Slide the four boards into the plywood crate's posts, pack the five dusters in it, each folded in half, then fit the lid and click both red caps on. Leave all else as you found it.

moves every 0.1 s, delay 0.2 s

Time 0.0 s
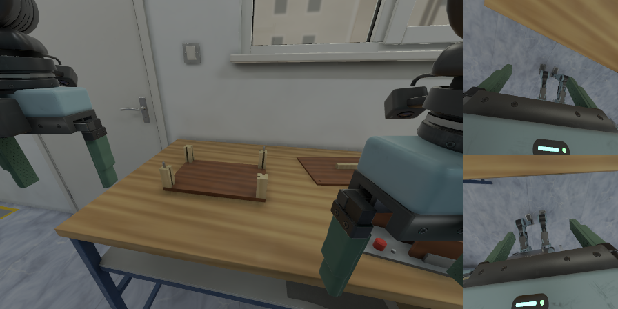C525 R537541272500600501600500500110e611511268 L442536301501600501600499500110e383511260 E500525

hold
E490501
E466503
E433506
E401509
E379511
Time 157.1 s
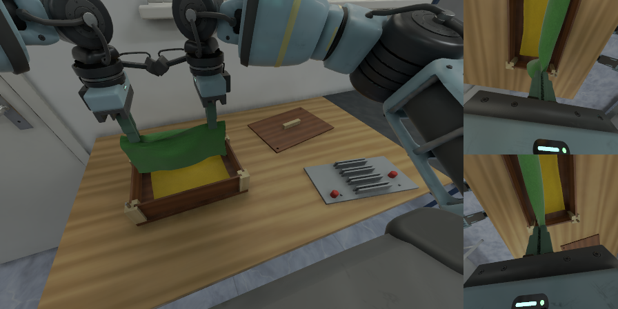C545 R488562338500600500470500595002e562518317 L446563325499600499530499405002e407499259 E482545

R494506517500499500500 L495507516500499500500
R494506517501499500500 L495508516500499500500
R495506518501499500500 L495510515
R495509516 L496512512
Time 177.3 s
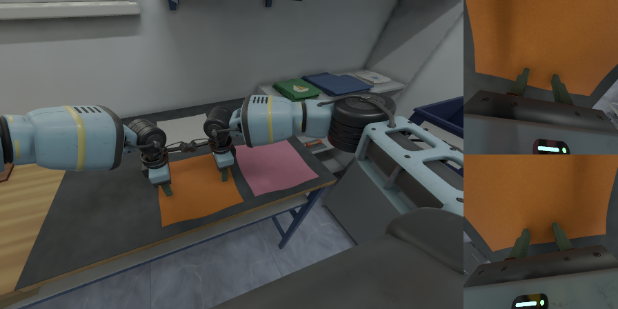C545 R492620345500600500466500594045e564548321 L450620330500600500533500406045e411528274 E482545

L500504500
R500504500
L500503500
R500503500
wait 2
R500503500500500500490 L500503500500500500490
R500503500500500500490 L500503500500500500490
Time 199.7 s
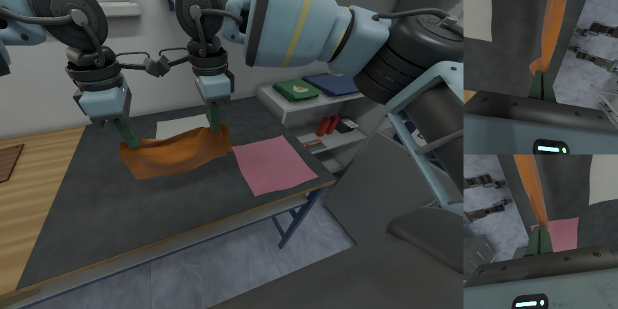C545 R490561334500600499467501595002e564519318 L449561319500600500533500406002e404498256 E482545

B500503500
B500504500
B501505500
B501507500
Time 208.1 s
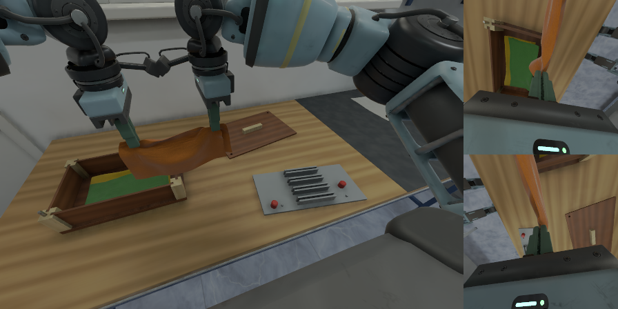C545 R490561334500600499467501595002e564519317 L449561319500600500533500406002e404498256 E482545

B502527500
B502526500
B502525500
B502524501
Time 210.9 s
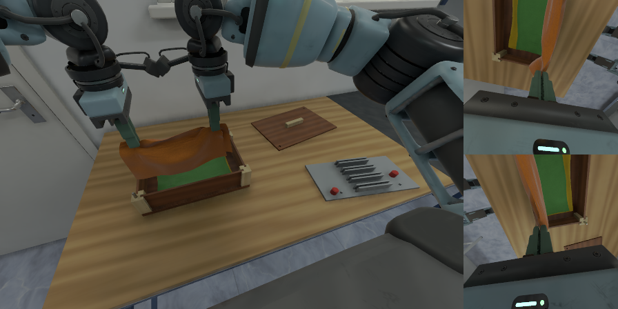C545 R490561334500600499467501595002e565519317 L449561319500600500533500406002e404498256 E482545

hold
hold
hold
hold
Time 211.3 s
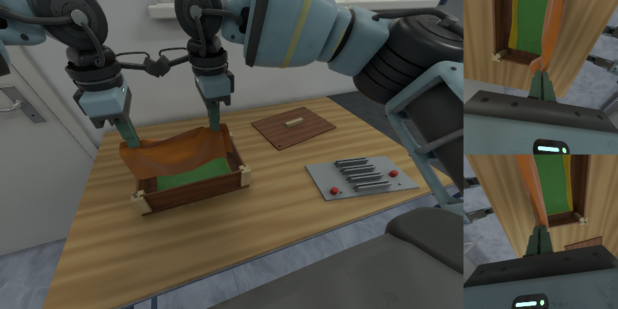C545 R490561334500600499467501595002e564519318 L449561319500600500533500406002e404498256 E482545

hold
hold
hold
hold
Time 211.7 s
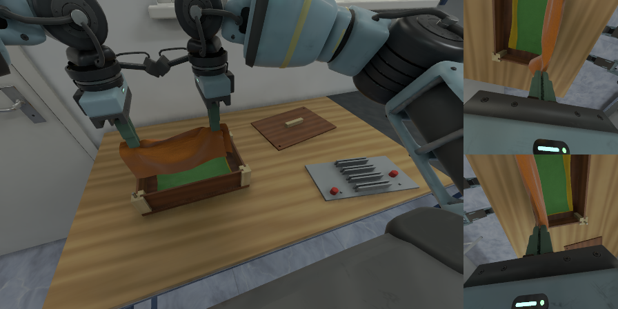C545 R490561334500600499467501595002e564519318 L449561319500600500533500406002e404498256 E482545

hold
hold
hold
hold
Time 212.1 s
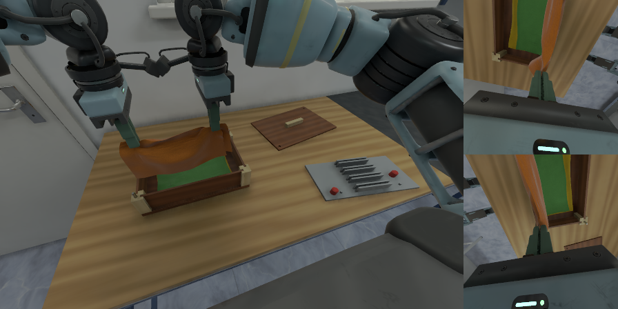C545 R490561334500600499467501595002e564519318 L449561319500600500533500406002e404498256 E482545

hold
hold
hold
hold
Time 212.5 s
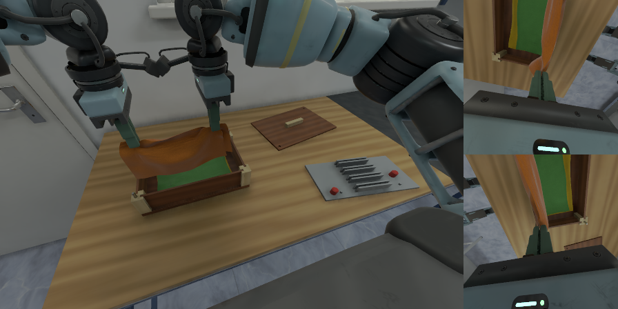C545 R490561334500600499467501595002e564519318 L449561319500600500533500406002e404498256 E482545

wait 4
R499501504 L499501504
R499502508 L498502508
R498503513 L498503513
R497504516 L498504516500501500500
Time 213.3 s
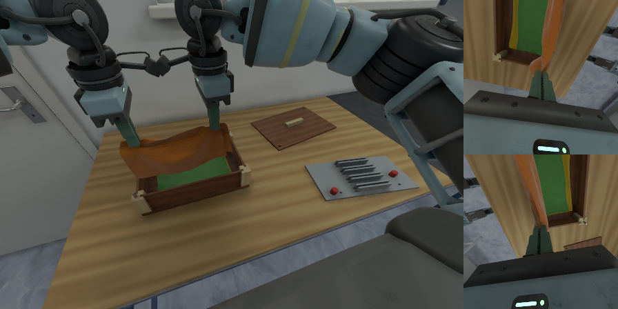C545 R490561335500600499467501595002e564519318 L449562320500600500533500406002e404499257 E482545

R497504518501501500500 L497504518
R497504518 L496504518
R497504518 L497504518
R497505518 L497504518500501500500
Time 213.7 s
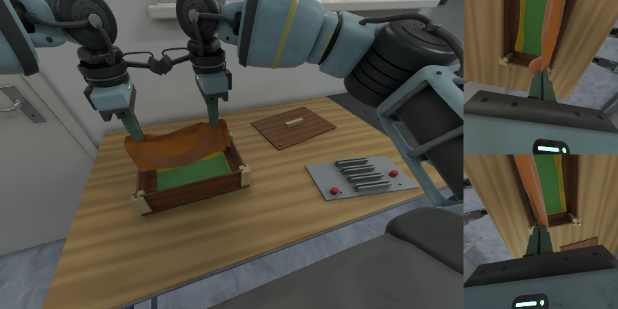C545 R489562342500600500468500595002e561521318 L448563327500600500532500405002e407502261 E482545

R497505519 L497504519
R497504519500501501500 L497504519
R497504519 L497504519
R497505518 L497505518
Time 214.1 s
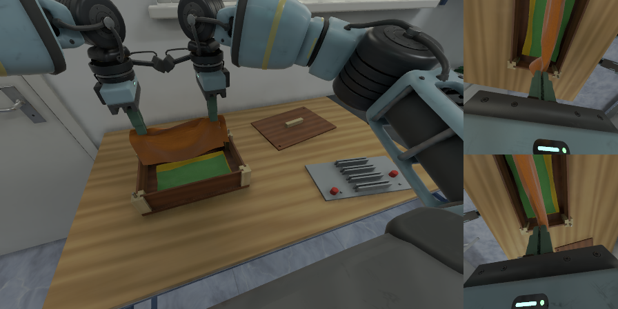C545 R488564350500600500468500595002e557522318 L446565336500600499531499405002e412506266 E482545

R497508516 L497507516501501500500
R497511514501501500500 L497510514
R497514511 L497514512
R497516508 L497517509
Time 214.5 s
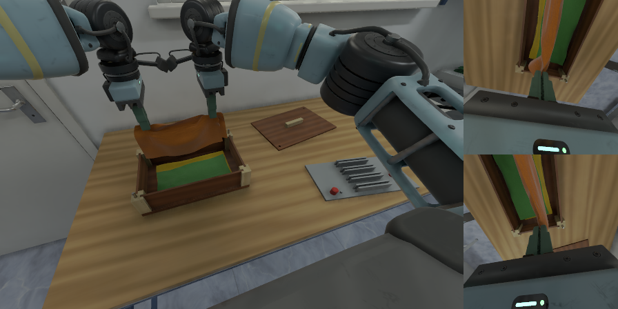C545 R487567358500600500469500595002e552524318 L445568343500600500530500405002e417511270 E482545

R498518507 L497518508
R498518507 L498518507
R497518506 L498518506
R498519505 L498518506
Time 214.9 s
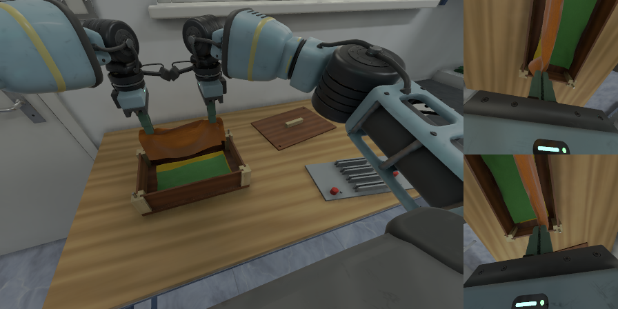C545 R485575361500600500470500595002e549528318 L444575347500600500530500405002e419516273 E482545

R499518505 L498519505
R499518503 L499519503
R501516496 L501516497
R503513489 L503514490
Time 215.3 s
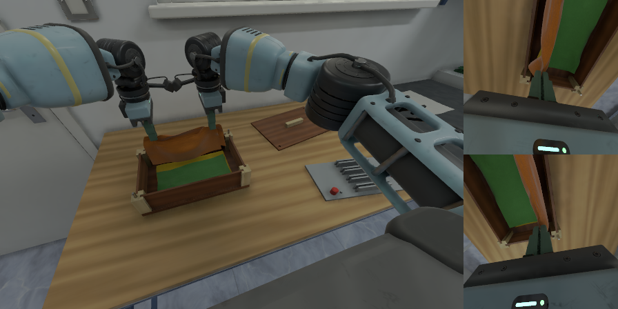C545 R485583364500600500470500595002e548532319 L443583350500600500530500405002e420521275 E482545

R505511486 L504511486
R506511485 L505510485
R505511485 L505511485
R505512485 L505512486499500500500
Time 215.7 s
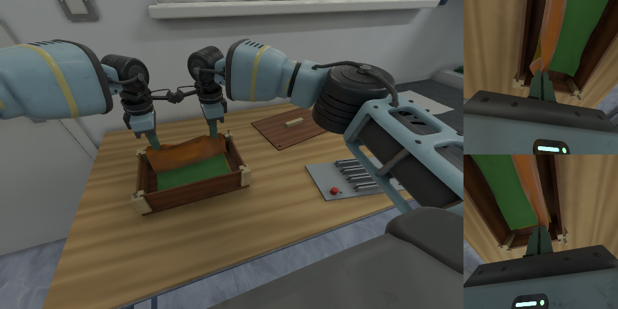C545 R486589359500600501470499595002e552535320 L444589345500600501530501405002e416522274 E482545

R505513485 L504512486
R505512486 L504512486
R504512487 L504513486e495495496
R504513487 L505513487e496497497
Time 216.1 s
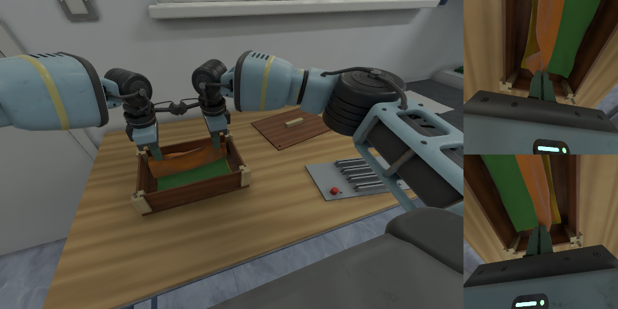C545 R488594353500600501470499595002e558537321 L447594339500600500530500405002e412521272 E482545

R504514487 L505513487
R504514488 L504514488
R504514487 L503515488
R504514487499500500500 L503515488
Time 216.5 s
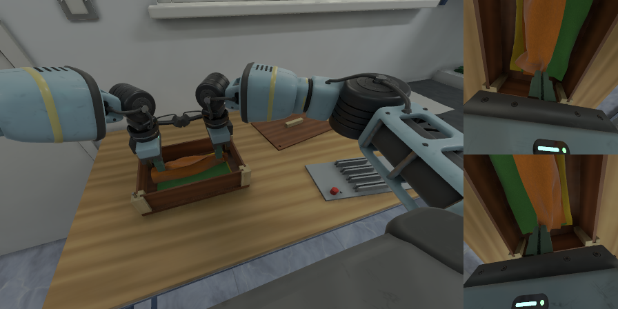C545 R490600347500600501470499595002e563539321 L449600333500600500530500405002e410520271 E482545

R504515488 L504515488
R504515489 L504514489
R504514490 L503514490
R503511492 L503512491
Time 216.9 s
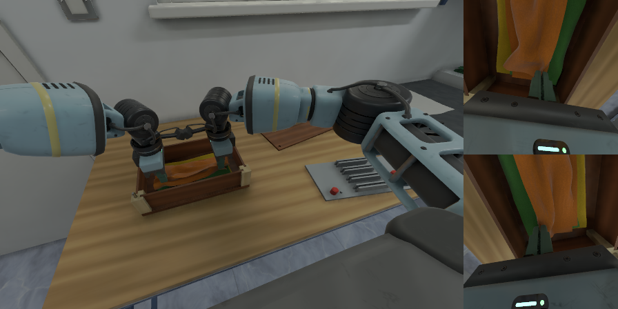C545 R492606342500600500470500595002e566542321 L450607328501600500530500405002e408521270 E482545

R502509494e501500500 L502509493
R501506495 L501506496
L501503498
hold
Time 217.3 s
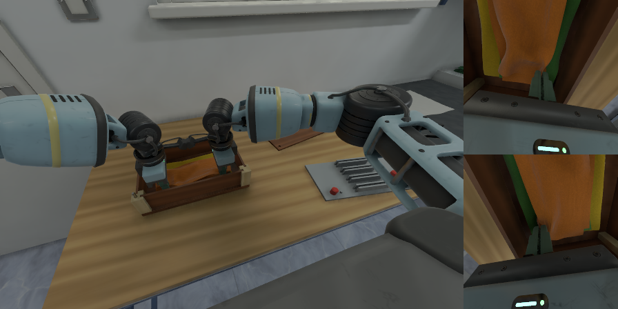C545 R493611338500600500470500595002e567544321 L451611324501600500530500405002e407522270 E482545

L500500500500500501500
hold
L500500500500500500500
R500501500
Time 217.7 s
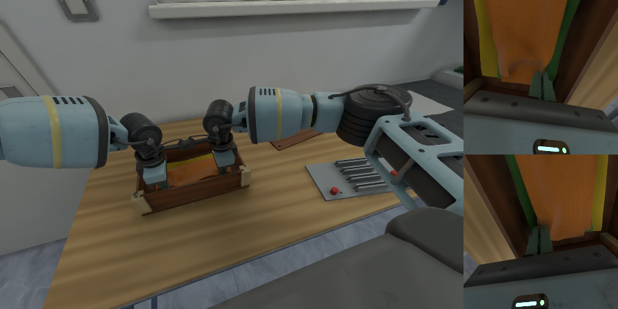C545 R493611338500600500470500595002e568544321 L451612324500600500530500405002e407522270 E482545

R500501500500500499522 L500500500500500500522
hold
hold
hold
hold
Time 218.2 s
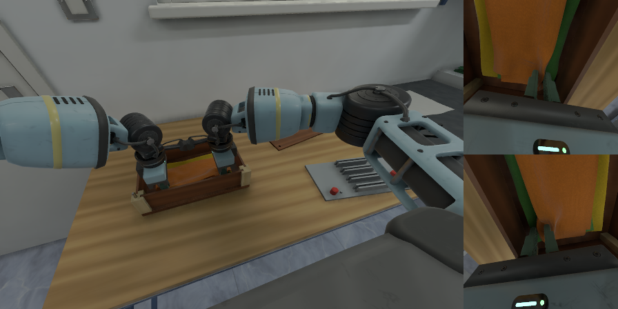C545 R493612338500600500470500595022e567544321 L451612324500600500530500405019e407522271 E482545

hold
R500493500 L500494500
R500487500 L500487500
R500480500 L500479499
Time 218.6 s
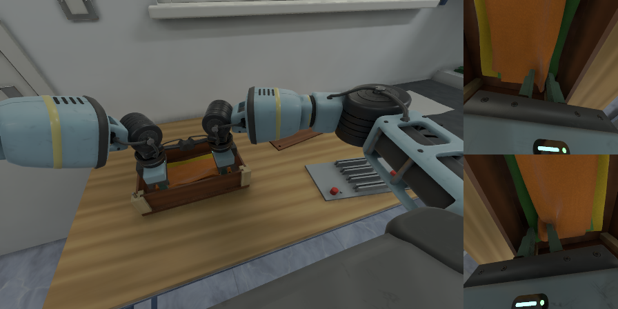C545 R493611338501600500470500595024e567544321 L451612324500600500530500405024e407522270 E482545

R500476499 L500475499
R500473500 L500472500
R500472500500500500506 L499471500500500500507
R499472499 L498471499
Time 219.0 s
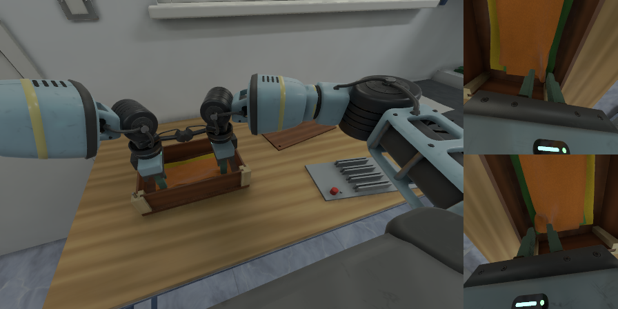C545 R493602338500600500470500595024e568540321 L451602324500600500530500405024e407518269 E482545

R497472499500500500516 L495472498500500500516
R495475498 L493475498
R494479497500499501505 L493479498500499499505
R495484498 L494484498
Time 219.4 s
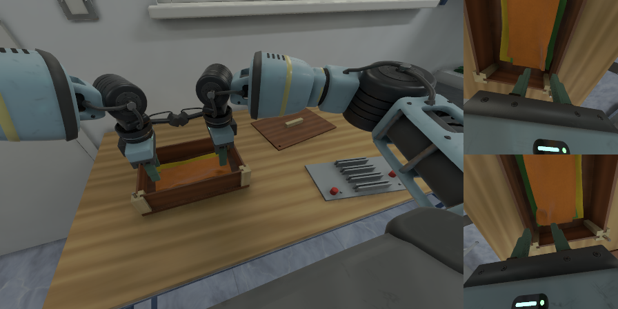C545 R492590338500600500470500595040e568535321 L450590323500600500530500405040e405512265 E482545

R497489499 L495489498
R499495499
hold
R500500501 L500500501
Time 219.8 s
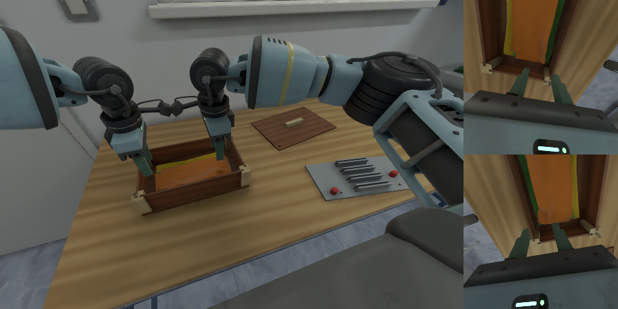C545 R490583337499600500469500595045e566531320 L447584322500600500531500405045e403509262 E482545

hold
R500501500501500500496 L500500501500500500497
R500504503 L500504504
R500507508500500500495 L501508508500500500493
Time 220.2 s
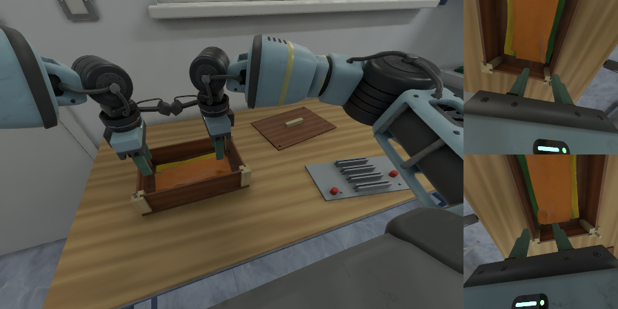C545 R490583337499600500469500595043e566531320 L447583323500600500531500405045e403508262 E482545

R500511513 L501512513
R500514516500500499494 L501514516500501501495
R499516517 L501516518
R499517517500500500494 L501517519500500500494
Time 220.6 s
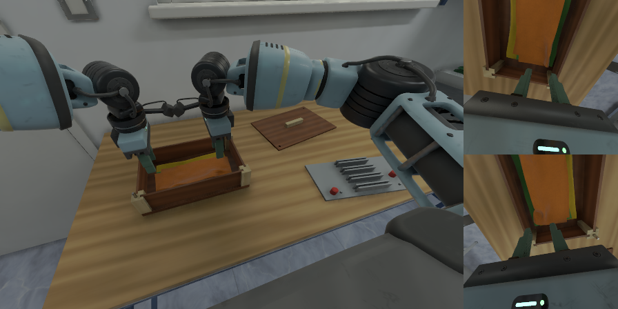C545 R490587341500600500469500595031e565533320 L448587327500600500531500405031e404511265 E482545

R500517518 L501517519
R500517518501501500493 L502517518500500500493
R499519515 L502519516
R500521512500500500492 L501521514500500500491
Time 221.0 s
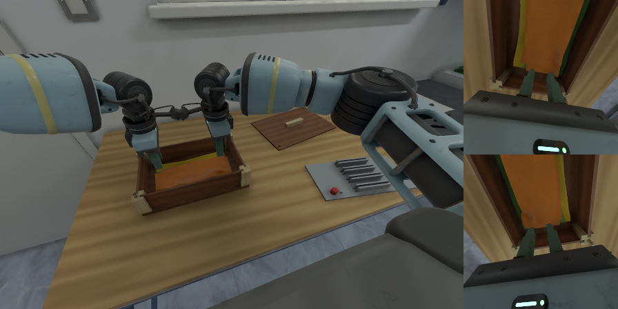C545 R490594349500600500469500595018e563537321 L448595335500600500531500405019e410518270 E482545

R500522508 L500523509
R500523503 L500524504
R500522500 L499523501
R500519500500500500491 L500520501501500500491
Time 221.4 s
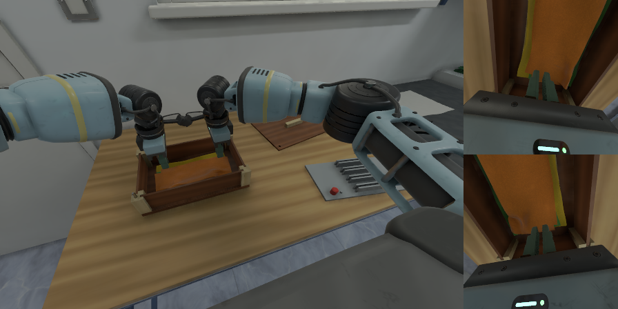C545 R490604353500600500469500595009e560542321 L449604340500600499531499405009e414525274 E482545

R500514500 L500514500
R500510500 L500510500
R500505500 L500505500
hold
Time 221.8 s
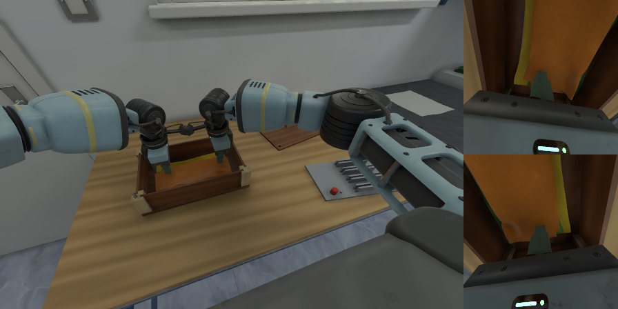C545 R490611353500600500469500595000e560546321 L449612340500600500531500405000e415530276 E482545

hold
L500500500
hold
hold
L500501500
R500501500
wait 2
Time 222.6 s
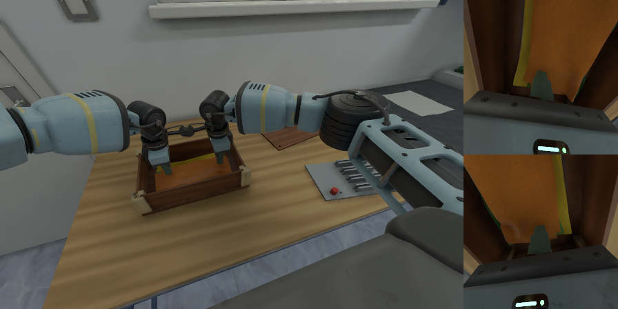C545 R490612353500600500469500595000e559547321 L449613340500600500531500405000e415531276 E482545

L500501500
hold
R500501500
hold
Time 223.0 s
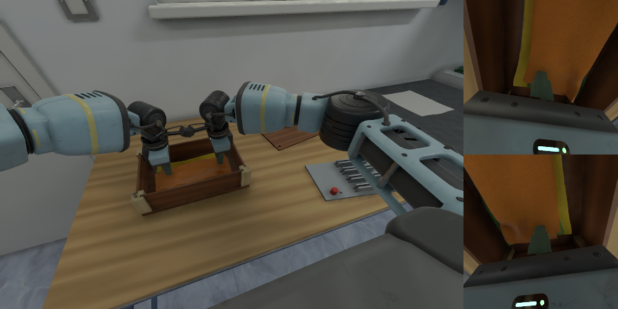C545 R490612353500600500469500595000e559547321 L449613340500600500531500405000e415531276 E482545

L500501500
hold
R500501500
hold
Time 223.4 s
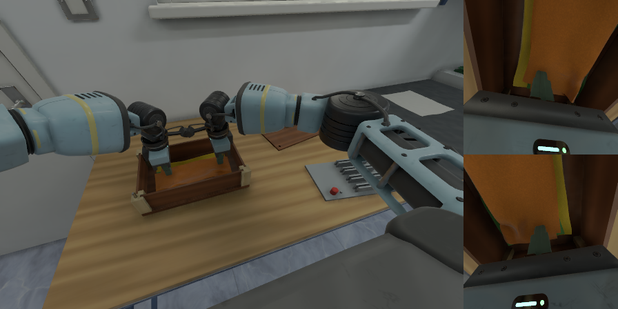C545 R490613353500600500469500595000e559547321 L449613340500600500531500405000e415531276 E482545

hold
L500501500
hold
hold
hold
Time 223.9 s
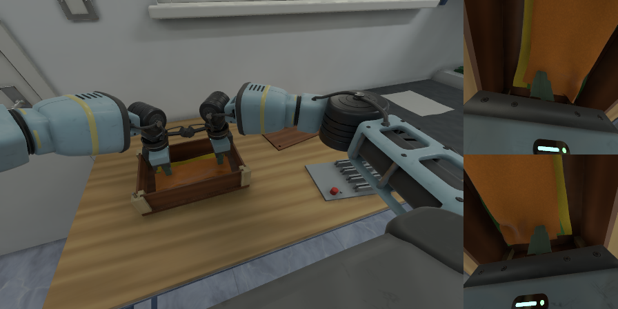C545 R490613353500600500469500595000e559547321 L449614340500600500531500405000e415532276 E482545

hold
R500501500
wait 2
L500501500
hold
R500501500
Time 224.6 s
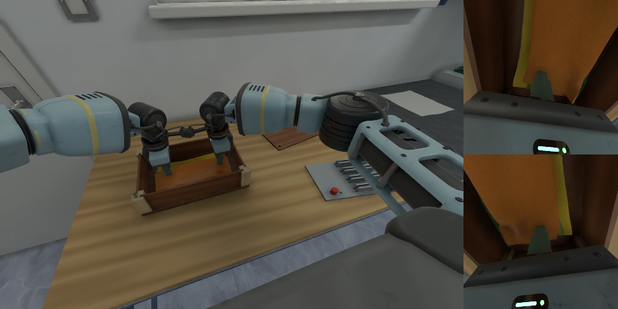C545 R490613353500600500469500595000e559547321 L449614340500600500531500405000e415532276 E482545

hold
hold
L500501500
R499501500 L500501499
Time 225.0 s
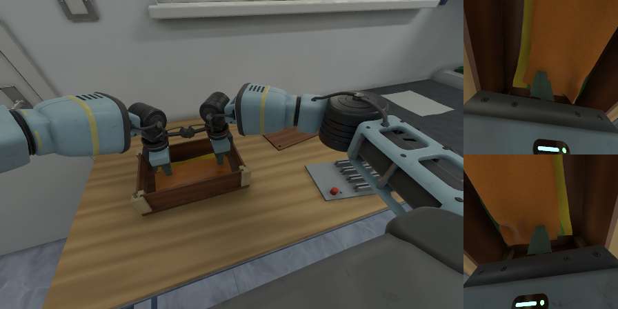C545 R490613353500600500469500595000e559547321 L449614340500600500531500405000e415532276 E482545

L499501498
R498501500
L499500498
R498500501 L499500498
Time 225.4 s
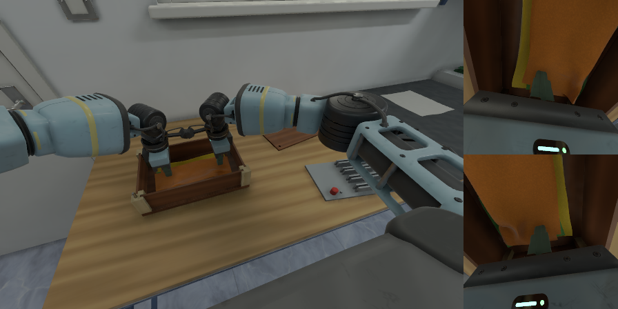C545 R490614353500600500469500595000e559547321 L448614340500600500531500405000e415532276 E482545

R498500501 L498501498
R498501500 L498501498
R498501500 L498500498
R498501501 L499500498
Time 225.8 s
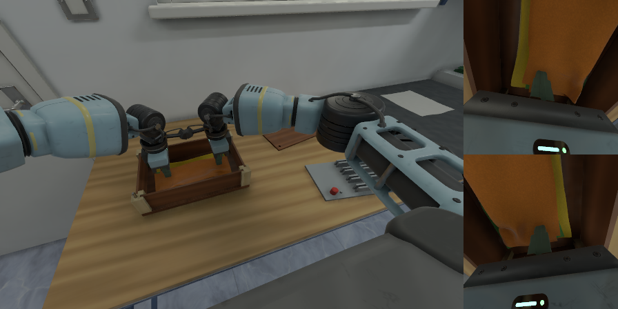C545 R489614353500600500469500595000e558548321 L448615339500600500531500405000e414531276 E482545

R498501501 L499500498
R498500500 L499500498
hold
hold
